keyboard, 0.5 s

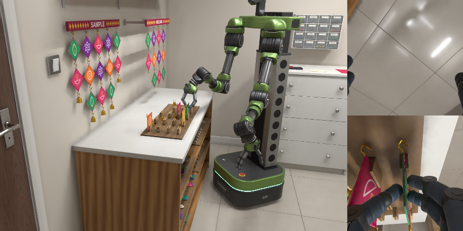R 102 574 1876, -12 87 -48, 97 0 -24, 5, tips 0 -12 146, 12 11 147, -12 9 147. L 431 790 1492, 0 100 0, 93 0 37, 126, tips 0 75 145, 12 -74 147, -12 -74 147. Base. Camera 1423, 0 32 95, 100 -1 0

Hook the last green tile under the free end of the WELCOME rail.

R> r1 w1 x5 thumb 0 10 -5 index 0 -7 -3 middle 0 -8 -4
